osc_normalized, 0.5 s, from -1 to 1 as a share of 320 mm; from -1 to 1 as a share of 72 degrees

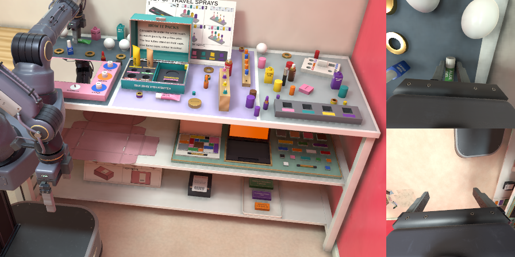R 310 -309 928, 0 0 -100, 0 100 0, 110. L -12 841 795, -7 0 -100, 11 99 -1, 29. Base. Camera 693 -1064 1749, -4 79 -61, 100 8 5

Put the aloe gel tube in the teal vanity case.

[0.000, 0.000, 0.000, 0.000, 0.000, 0.000, -1.00, 0.000, -0.003, 0.002, 0.000, -0.002, 0.001, 0.58, 0.000, 0.000, 0.000]
